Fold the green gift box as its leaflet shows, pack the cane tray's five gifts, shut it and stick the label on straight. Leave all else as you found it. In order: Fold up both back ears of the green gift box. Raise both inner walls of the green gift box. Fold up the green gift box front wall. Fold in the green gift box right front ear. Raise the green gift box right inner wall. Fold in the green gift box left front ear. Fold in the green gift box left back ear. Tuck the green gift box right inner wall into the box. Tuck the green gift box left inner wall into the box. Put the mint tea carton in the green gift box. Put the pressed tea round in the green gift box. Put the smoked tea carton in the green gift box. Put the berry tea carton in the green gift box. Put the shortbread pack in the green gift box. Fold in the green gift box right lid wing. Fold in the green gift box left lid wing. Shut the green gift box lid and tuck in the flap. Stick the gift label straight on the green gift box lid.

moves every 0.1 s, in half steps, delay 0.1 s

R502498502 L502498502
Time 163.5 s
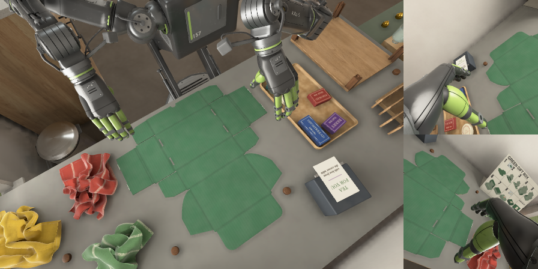C566 R435632325500600499552500415096t515488623i521606624m504606625r487607622l472604602e373590403 L534628331500600500449500586096t515512623i521394624m504394625r487393622l472396602e574620393

R502494502 L502496502
R502486502e500490500 L502486502e498488498
R502474500e500476500 L500474502e498474498
R500464500e500466500 L500464500e498464498
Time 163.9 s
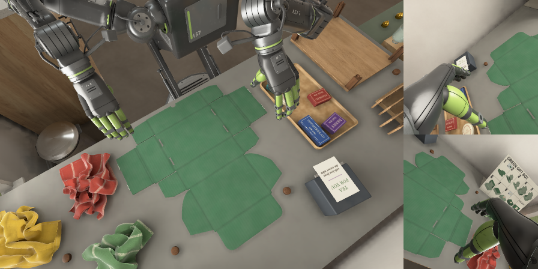C566 R435631325500600500552500415096t515488623i521606624m504606625r487607622l472604602e373589403 L534626331501600500449500586096t515512623i521394624m504394625r487393622l472396602e574619393

R500454502e500462500 L502456500e496458498
R502448502e500460498 L502448502e496452498
R502452502e500460498 L500452502e498456498
R502458502e500460498 L500460502e498460498
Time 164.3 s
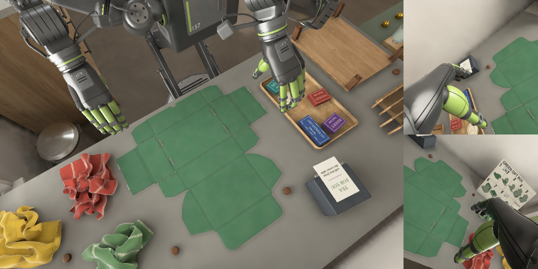C566 R435621325500600500552500415096t515488623i521606624m504606625r487607622l472604602e373581403 L534616331501600500449500586096t515512623i521394624m504394625r487393622l472396602e574610393

R502456500e500460500 L502458502e498458500
R502458500e500462500 L502458502e498460500
R502460502e498464500 L502460502e498462500
R502462502e498464500 L502464502e500464500
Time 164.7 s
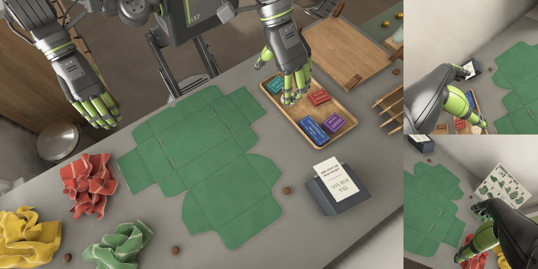C566 R435612325500600500552500415096t515488623i521606624m504606625r487607622l472604602e373572403 L534608331501600500449500586096t515512623i521394624m504394625r487393622l472396602e574601393

R502460502e498462500 L502460502e500462500
R500458502e498460500 L502458502e498460498
R500452502e500458500 L500454502e498454498
R502458502e500460500 L500460502e498458500
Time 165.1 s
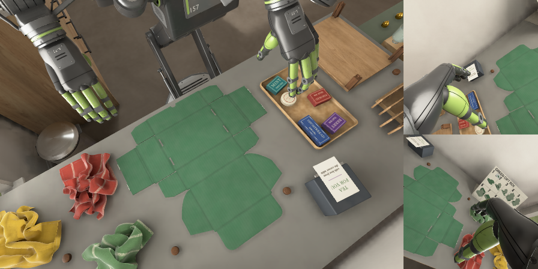C566 R434603325500600500552500415096t515488623i521606624m504606625r487607622l472604602e373564403 L534599331501600500449500586096t515512623i521394624m504394625r487393622l472396602e574593393

R502462502e500462500 L502462502e498462500
R502460502e498462500 L502460502e498462498
R500454502e498460500 L502456502e498458498
R502454504e498458500 L500456502e498456498
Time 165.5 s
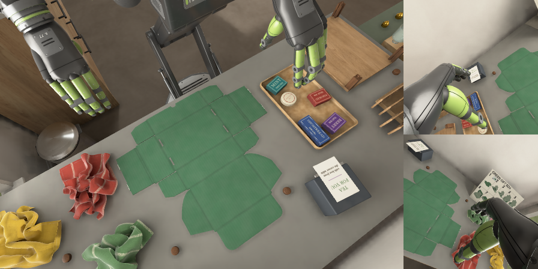C566 R435594325500600500552500415096t515488623i521606624m504606625r487607622l472604602e373553403 L534590331501600500449500586096t515512623i521394624m504394625r487393622l472396602e574582393

R502462504e498458500 L500460502e500460500
R502472502e498462500 L500472504e502468500
R500484502e500478500 L502484504
hold
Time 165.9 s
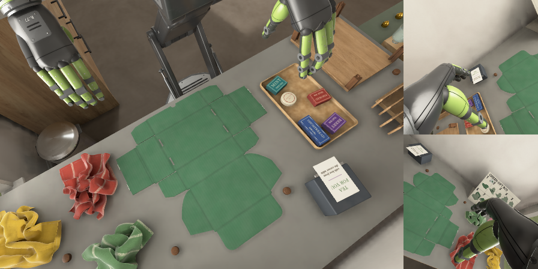C566 R435588325500600500552500415096t515488623i521606624m504606625r487607622l472604602e373546403 L534584331501600500449500586096t515512623i521394624m504394625r487393622l472396602e574576393

hold
hold
hold
hold
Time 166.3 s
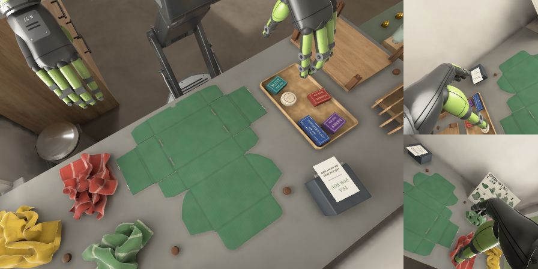C566 R435588325500600500552500415096t515488623i521606624m504606625r487607622l472604602e373545403 L534584331501600500449500586096t515512623i521394624m504394625r487393622l472396602e574575393

B499498500
B498491500
B495481501
R494498500 B492471501
B490462501
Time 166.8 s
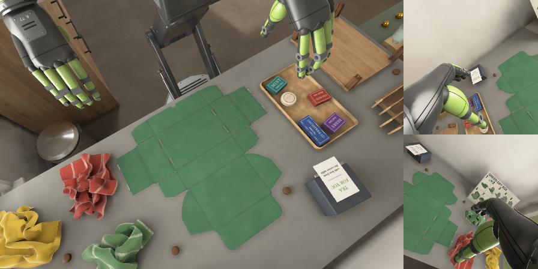C566 R432587324499600499552500415096t515488623i521606624m504606625r487607622l472604602e369545402 L532584330500600500449500586096t515512623i521394624m504394625r487393622l472396602e570575392

B488455501
B486450501
B485447501
B485445501
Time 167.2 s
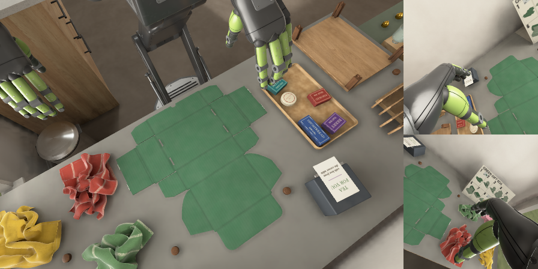C566 R413588318500600500553500415096t515488623i521606624m504606625r487607622l472604602e350545396 L512584325501600500449500586096t515512623i521394624m504394625r487393622l472396602e552575387

B486446502
B486449502
B487453501
B489459501
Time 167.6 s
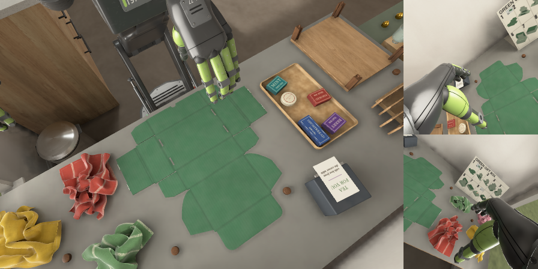C566 R390588311500600500553500415096t515488623i521606624m504606625r487607622l472604602e328545389 L490584318501600500448500586096t515512623i521394624m504394625r487393622l472396602e529575381

B491467501
B493475500
B496485500
hold
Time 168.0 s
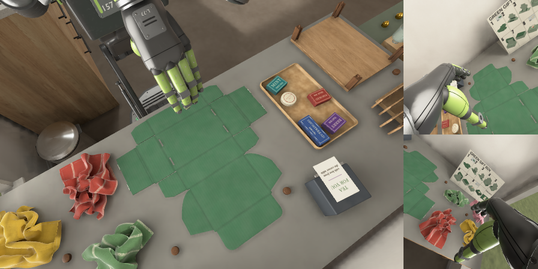C566 R375588307500600500553500415096t515488623i521606624m504606625r487607622l472604602e313545384 L475583314501600500448500586096t515512623i521394624m504394625r487393622l472396602e515575377

hold
B500500500
E512499
E539498
